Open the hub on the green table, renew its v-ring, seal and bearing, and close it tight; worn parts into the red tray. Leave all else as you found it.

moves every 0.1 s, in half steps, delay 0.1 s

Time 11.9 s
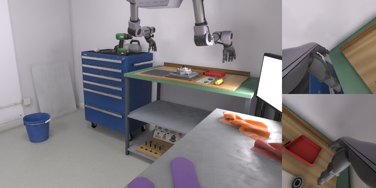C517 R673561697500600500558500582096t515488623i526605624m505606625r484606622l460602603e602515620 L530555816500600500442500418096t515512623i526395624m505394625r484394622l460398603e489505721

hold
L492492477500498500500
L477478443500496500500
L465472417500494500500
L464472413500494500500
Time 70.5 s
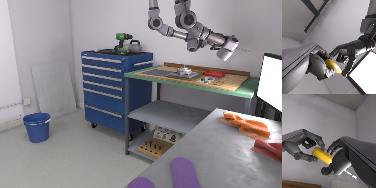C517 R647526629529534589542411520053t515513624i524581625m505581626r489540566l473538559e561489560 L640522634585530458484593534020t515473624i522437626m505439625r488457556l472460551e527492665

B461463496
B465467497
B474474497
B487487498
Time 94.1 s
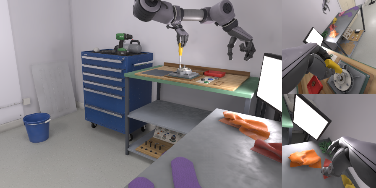C517 R614530503500600500600500499053t515513624i524581625m505581626r489540566l473538559e509480490 L582533703504600497466504594019t516472624i522437626m505441625r488457556l472460551e502469702

L501496498498574504500
L501496498498530504500
hold
hold
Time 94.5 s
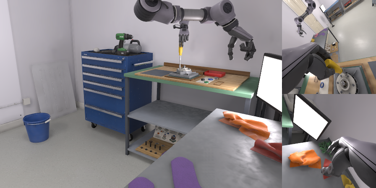C517 R614530503500600500600500499053t515513624i524581625m505581626r489540566l473538559e509480490 L582533703501600495520505598019t516472624i522437626m505440625r488457556l472460551e519474694

hold
hold
L502502501
L503504499501500498500
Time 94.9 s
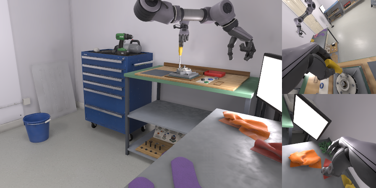C517 R614530503500600500600500499053t515513624i524581625m505581626r489540566l473538559e509479490 L582533703501600495520505598019t516472624i522437626m505440625r488457556l472460551e520474694

L501506498
L496508498500492500500
L498508499502450501500t504463484m500514493
L498508499502404501500
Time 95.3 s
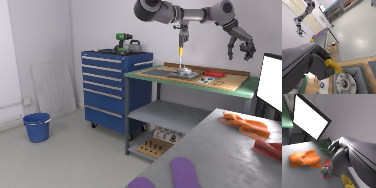C517 R614530503500600500600500499053t515513624i524581625m505581626r489540566l473538559e509479490 L583533703501600495518505598019t516472624i522437626m505440625r488457556l472460551e519474694

L494506499500382500500
L495506498498380499500
L497508497498382499500
L497508497499388497500
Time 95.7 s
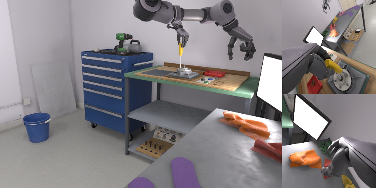C517 R614530503500600500600500499053t515513624i524581625m505581626r489540566l473538559e509479490 L583533703503600499445503583019t515472624i522437626m505440625r488457556l472460551e495468703

L497508497499394497500
L497506497501396498500
L499506497501396498500
L499508497501394498500
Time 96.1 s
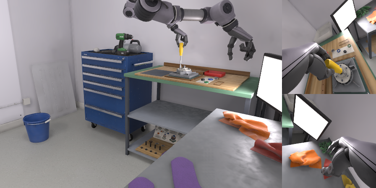C517 R614530503500600500600500499053t515513624i524581625m505581626r489540566l473538559e509479490 L583533703503600501402503519019t514472624i522437626m505440625r488457556l472460551e479470695

L499506497503388499500
L499506497502382501500
L499506497502376501500
L498506499502374501500
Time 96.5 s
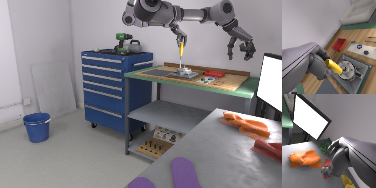C517 R614530503500600500600500499053t515513624i524581625m505581626r489540566l473538559e509480490 L583533703502600503417504444019t514472624i522437626m505440625r488457556l472460551e482485670

L499506497502378501500
L499506497501378503500t507463484
L499506497501376503500
L498506499501378503500
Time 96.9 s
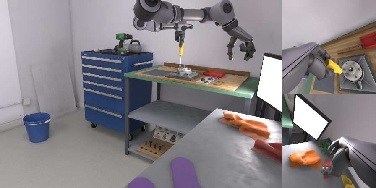C517 R614530503500600500600500499053t515513624i524581625m505581626r489540566l473538559e509480490 L583533703499600503493503400019t514472624i522437626m505440625r488457556l472460551e503492651

L498504499501388503500
L499500497501432503500
L498496499501486503500
L498496499499550502500
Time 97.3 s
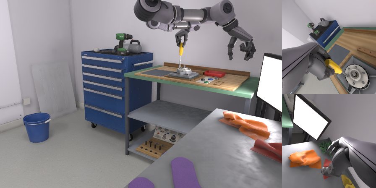C517 R614530503500600500600500499053t515513624i524581625m505581626r489540566l473538559e509480490 L583533703497600502561504421019t515472624i522437626m505440625r488457556l472460551e524490653

L501498498499596502500
L499500497500618500500
L498498499500622500500
L499496502501622498500
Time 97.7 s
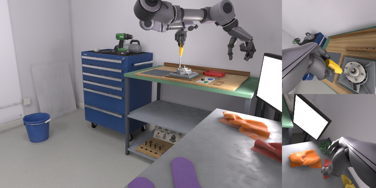C517 R614530503500600500600500499053t515513624i524581625m505581626r489540566l473538559e509479490 L583533703497600503509503400019t515472624i522437626m505440625r488457556l472460551e509492650

L500498500501622498500
L500498500499624497500
L500498500499622497500
L500496500499620497500
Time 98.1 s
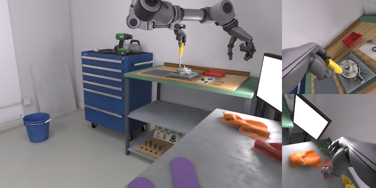C517 R614530503500600500600500499053t515513624i524581625m505581626r489540566l473538559e509479490 L583533703500600505428503430019t515472624i522437626m505440625r488457556l472460551e486488664

L501496498497614497500
L500496500496606498500
L499498502496602498500
L499498502497604501500
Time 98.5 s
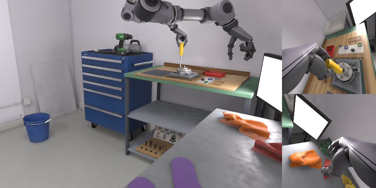C517 R614530503500600500600500499053t515513624i524581625m505581626r489540566l473538559e509479490 L583533702503600503400503506019t515472624i522437626m505440625r488457556l472460551e478473691

L499496502497602501500
L499496502496604500500
L501496503496612500500
L503496499496620500500
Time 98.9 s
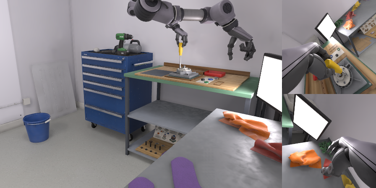C517 R614530503500600500600500499053t515513624i524581625m505581626r489540566l473538559e509480490 L582533703504600500431502572019t515472624i522437626m505440625r488457556l472460551e490465704

L501496498497622501500
L501496498497610501500
L503496499498570504500
hold
